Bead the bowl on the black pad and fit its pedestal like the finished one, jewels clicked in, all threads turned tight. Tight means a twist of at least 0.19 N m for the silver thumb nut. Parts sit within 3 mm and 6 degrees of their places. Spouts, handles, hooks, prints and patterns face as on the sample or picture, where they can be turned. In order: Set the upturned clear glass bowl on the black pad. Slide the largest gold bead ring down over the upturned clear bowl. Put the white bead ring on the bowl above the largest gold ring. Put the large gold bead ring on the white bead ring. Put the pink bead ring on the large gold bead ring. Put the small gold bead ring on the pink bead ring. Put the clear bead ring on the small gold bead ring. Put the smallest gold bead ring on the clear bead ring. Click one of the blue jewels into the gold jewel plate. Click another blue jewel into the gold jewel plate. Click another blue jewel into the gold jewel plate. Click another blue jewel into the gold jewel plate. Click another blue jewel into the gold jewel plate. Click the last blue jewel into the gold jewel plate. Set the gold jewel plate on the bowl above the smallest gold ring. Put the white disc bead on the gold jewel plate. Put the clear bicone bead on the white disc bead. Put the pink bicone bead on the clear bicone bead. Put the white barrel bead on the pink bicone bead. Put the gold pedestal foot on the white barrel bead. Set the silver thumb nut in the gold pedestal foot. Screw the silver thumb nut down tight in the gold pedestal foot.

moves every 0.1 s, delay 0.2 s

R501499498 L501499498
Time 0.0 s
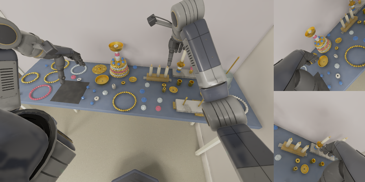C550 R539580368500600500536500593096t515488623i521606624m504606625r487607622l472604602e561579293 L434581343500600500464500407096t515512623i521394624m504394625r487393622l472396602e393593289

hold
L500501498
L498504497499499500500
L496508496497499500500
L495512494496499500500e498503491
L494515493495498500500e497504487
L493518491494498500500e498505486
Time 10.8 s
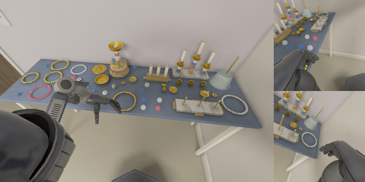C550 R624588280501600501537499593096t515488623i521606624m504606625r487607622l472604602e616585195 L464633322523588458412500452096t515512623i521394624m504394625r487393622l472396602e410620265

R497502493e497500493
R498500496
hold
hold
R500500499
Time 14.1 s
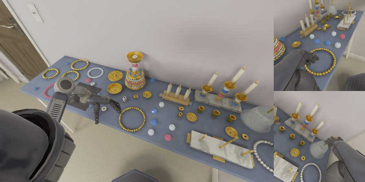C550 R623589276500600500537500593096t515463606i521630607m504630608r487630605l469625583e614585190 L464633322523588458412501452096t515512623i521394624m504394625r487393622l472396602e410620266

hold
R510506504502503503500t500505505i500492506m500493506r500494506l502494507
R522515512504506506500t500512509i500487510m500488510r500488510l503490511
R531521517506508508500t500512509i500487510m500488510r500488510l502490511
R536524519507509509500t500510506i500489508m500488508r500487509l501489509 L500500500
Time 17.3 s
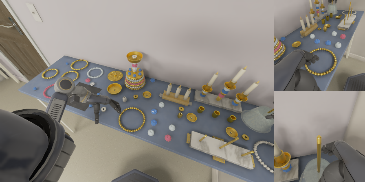C550 R664629326464582545578500562096t515485622i521608623m504608624r487609620l472607601e614600226 L463633322523588458412500452096t515512623i521394624m504394625r487393622l472396602e409620265

R499510499
hold
R500499499
Rt500506502i500494502m500496501r500496501l500496502
Rt500507502i500493502m500495501r500495501l500496503
Ri500495502l500497502
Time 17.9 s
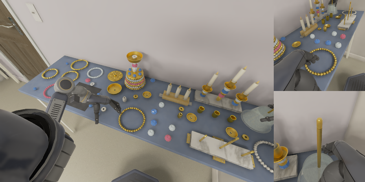C550 R664635326464582545578500562096t515485622i521608623m504608624r487609620l472607601e612602227 L463633321523588458412500452096t515512623i521394624m504394625r487393622l472396602e409620265

Ri500496500m500495500r500494501
Rt500499500i500495500m500495500r500494500l500499501
Rt500506500m500495500r500495500
Rt500506500i500495500m500495500r500495500l500497502
Ri500495500m500499500r500495500l500496502
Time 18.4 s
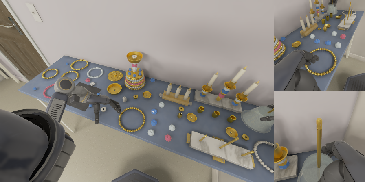C550 R664635326464582545578500562092t515492624i521598625m504601625r488601622l472603603e612602227 L463633321523588458412500452096t515512623i521394624m504394625r487393622l472396602e409620265

Rt500499500i500498500m500501500r500495500
Rt501509502i500497501m500498501r500495500l501494503
Rt501519502i500494501m500495500r500498500
Rt501526501i500489501m500493500r500496501
R499498499t500523501i500488501
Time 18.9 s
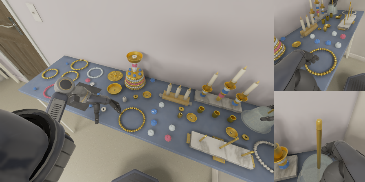C550 R664635326464582545578500562087t515494624i521595625m504599625r488595621l472598606e612602227 L463633321523588458412500452096t515512623i521394624m504394625r487393622l472396602e409620265

R499494499m500493500e503495498
R499488499
R500480499
R499477499r501496500
R499477499
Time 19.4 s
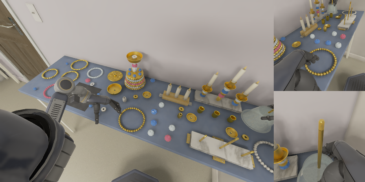C550 R664634326464582545578500562083t515498625i521594626m504598625r487596622l473594608e613601226 L463634321523588458412500452096t515512623i521394624m504394625r487393622l472396602e409620265

R499481499
R500488500
hold
hold
hold
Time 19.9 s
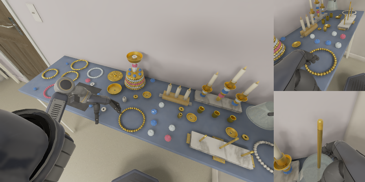C550 R664624326464582545578500562083t515498625i521594626m504598625r487596622l473594608e615598225 L463634321523588458412500452096t515512623i521394624m504394625r487393622l472396602e409620265

hold
hold
R499498498t499522501r501495500
hold
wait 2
R497489496
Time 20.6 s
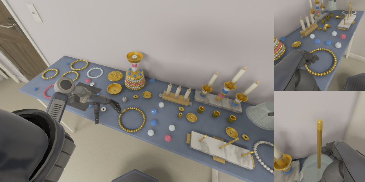C550 R664624326464582545578500562083t514498625i521594626m504598625r487596621l473594608e615598225 L463634321523588458412500452096t515512623i521394624m504394625r487393622l472396602e409620265

R495479491
R493475482
R489476473e500500476
R487481468e497503472
R487487468
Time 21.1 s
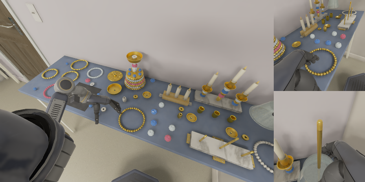C550 R663618322464582545578500562083t514498625i521594626m504598625r488596621l473594608e615598221 L463634321523588458412500452096t515512623i521394624m504394625r487393622l472396602e409620265

R489491474
R492494482
R496497490
Rt501522501i499489501
hold
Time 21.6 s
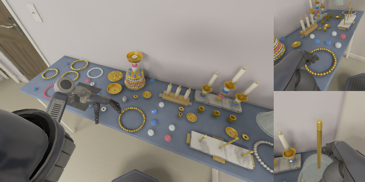C550 R657611308464582545578500562083t514498625i521594626m504598625r488596621l473594608e612601209 L463633322523588458412500452096t515512623i521394624m504394625r487393622l472396602e409620265

hold
R499497499
B499505500
B497514500
B495524500
B494533500
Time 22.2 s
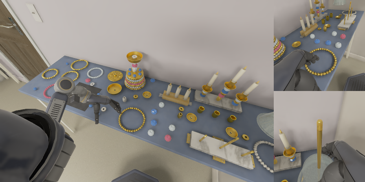C550 R656612307464582545578500562083t514498625i521594626m504598625r488596621l473594608e611601209 L463633322523588458412500452096t515512623i521394624m504394625r487393622l472396602e409620265

B493541501
B491548501
B490554501
B489559500
Rt502522501r500495501 B488562500
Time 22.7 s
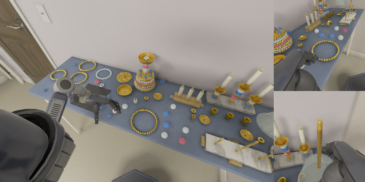C550 R656611307464582545578500562083t514498625i521594626m504598625r488596621l473594608e611601209 L463634322523588458412500452096t515512623i521394624m504394625r487393622l472396602e409620265

B488564501
B488565501
B488565501
B488562500
B489558500
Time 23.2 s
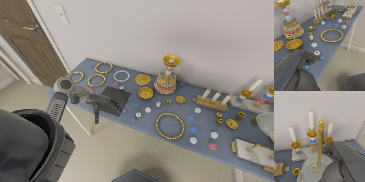C550 R657611307464582545578500562083t515498625i520594626m504598625r487595622l473594608e612601209 L463634322523588458412500452096t515512623i521394624m504394625r487393622l472396602e409620265

B490553501
B491547501
B493540500
Rt500522501r501496500 B494532500
B496522500
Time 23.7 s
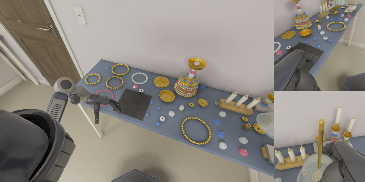C550 R657611307464582545578500562083t515498625i520594626m504597625r487595622l473594608e613601209 L464634322524588458412501452096t515512623i521394624m504394625r487393622l472396602e410620265

R502500498 B498513500
hold
hold
hold
Rt499521501
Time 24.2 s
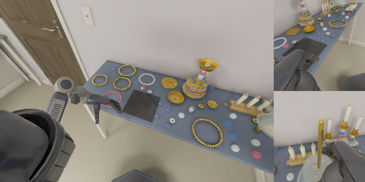C550 R657611307464582545578500562083t515498625i520594626m504598625r487595622l473594608e613601209 L464634322524588458412501452096t515512623i521394624m504394625r487393622l472396602e410620265

hold
hold
hold
hold
R487500503
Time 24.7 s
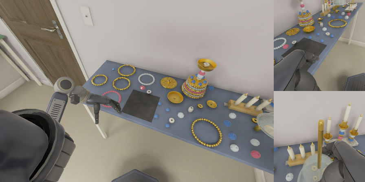C550 R657611307464582545578500562083t514498625i520594626m504598625r487595622l473594608e612601209 L463634322523588458412500452096t515512623i521394624m504394625r487393622l472396602e409620265

R472501507
R460501511
R454501513e491512500
R451502514e491511502
R451503514e491511505
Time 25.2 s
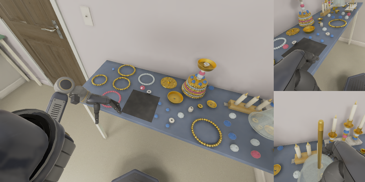C550 R646612310464582545578500562083t514498625i520594626m504598625r487596622l473594608e609605209 L463633322523588458412500452096t515512623i521394624m504394625r487393622l472396602e409620265

R451503515e492511508
R452503514e492510510
R451503514e493509512
R451503514499500500500e494508515
R451503514e494508517
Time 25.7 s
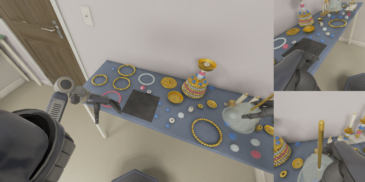C550 R620615319464582545578500562083t514498625i520594626m504598625r487596622l473594608e604612211 L463633322523588458412500452096t515512623i521394624m504394625r487393622l472396602e409620265

R452503514e494507519
R452503514e495506521
R452503514e495504523
R452503514t502521501m501493501e495503526
R451503514e494502528
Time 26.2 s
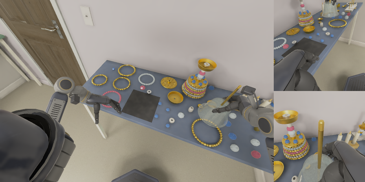C550 R593617327464582544578500562083t514498625i520594626m504598625r487596622l473594608e600616221 L463633322523588458412500452096t515512623i521394624m504394625r487393622l472396602e410620265

R452503514e493501531
R452502514e492499533
R452503513e491497535
R452503513e489496536
R452503514e485495537
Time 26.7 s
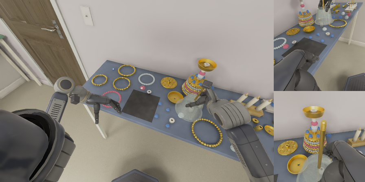C550 R566619336464582544578501562083t515498625i520594626m504597626r487595622l473594608e596617237 L464634321523588458412500452096t515512623i521394624m504394625r487393622l472396602e410620265

R453503514e483493537
R453503513e479492536
R452502513500500501500e477491536
R452502514e474489535
R452503514e471489533
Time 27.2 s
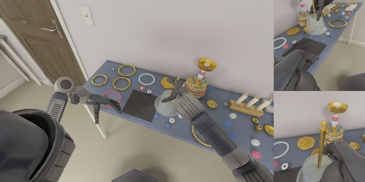C550 R539622344465582544578501562083t515498625i520594626m504597626r487595622l473594608e588614257 L464633321523588458412500452096t515512623i521394624m504394625r487393622l472396602e410620265

R454503513500500500500e469488530
R456503512e469488526
R466507509
R478512505
R490516501t499521501m500493500r500496501
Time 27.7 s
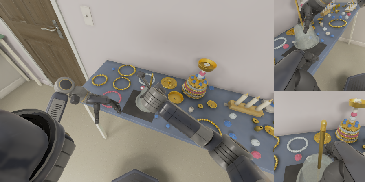C550 R513625353464583544579501562083t515498625i520594626m504597626r487595622l473594608e572608274 L464634321523588458412500452096t515512623i521394624m504394625r487393622l472396602e410620265

R498517499
R502511498
hold
hold
hold
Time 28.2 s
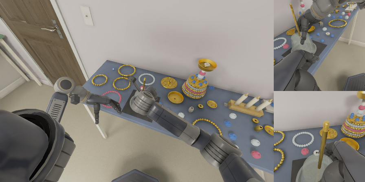C550 R506633355464582544579501562083t514498625i520594626m504597626r487595622l473594608e567610274 L464634321523588458412500452096t515512623i521394624m504394625r487393622l472396602e410620265

hold
hold
R502498498
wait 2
R501499499
hold
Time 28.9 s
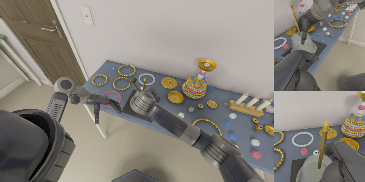C550 R507633355464582544579501562083t514498625i520594626m504597626r487595622l473594608e568610274 L464634321523588458412500452096t515512623i521394624m504394625r487393622l472396602e410620265

hold
R500498498499500499500
R500499498498500497500
R499499498498500497500
R499499498499500497500
R500500498
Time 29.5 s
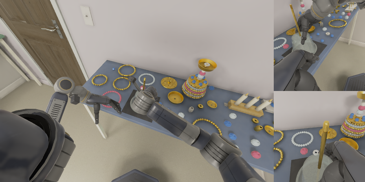C550 R507633355466584542579501562083t514498625i520594626m504597626r487595622l473594608e567609275 L464634321523588458412500452096t515512623i521394624m504394625r487393622l472396602e410620265

R500503499500500499500t501517501i500491501m500495500r500498500
R500503499t500506501i500497500m500498500r500499500
Rt500499500i500501500m500501500r500501500
Rt500498500i500502500m500502500r500502500l500502499
Rt500497500i500503500m500503500r500503500l500503499
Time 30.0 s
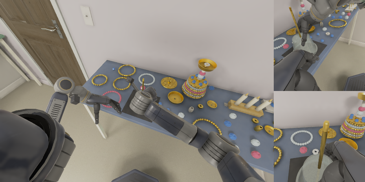C550 R506635355469585541579499562084t514497625i520594626m504598626r487595622l473594608e566609276 L464634321523588458412500452096t515512623i521394624m504394625r487393622l472396602e410620265

R501499498t500497500i500504500m500504500r500504500l500504498
Rt500492498i500510498m500509498r500510499l499511494
Rt501493498i500509498r500510499
Rt501494498i500507498
hold
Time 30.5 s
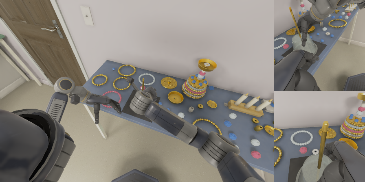C550 R506634355469585541579499562096t514490624i521603625m504605625r487604622l472602604e566609276 L464634321523588458412500452096t515512623i521394624m504394625r487393622l472396602e410620265

Rr501501499
hold
hold
R503489496e504495504
R506478492
R512474484
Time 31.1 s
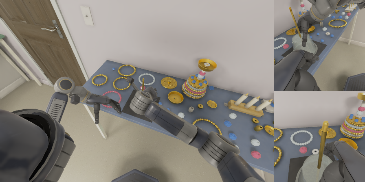C550 R506634354469586541579499562096t515485622i521608623m504608624r488609620l472606601e566609276 L464634321523588458412500452096t515512623i521394624m504394625r487393622l472396602e410620265

R518474477
R520473475
R517471477e513496498
R511473485
R505478493
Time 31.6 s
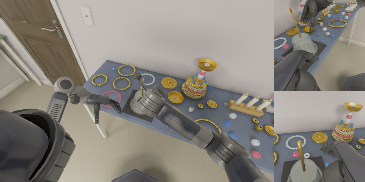C550 R514619344468585542579499562096t515485622i521608623m504608624r488609620l472606601e572608274 L464633321523588458412500452096t515512623i521394624m504394625r487393622l472396602e410620265

R501487498
hold
hold
R501500498
hold
Ri501500500r500499501
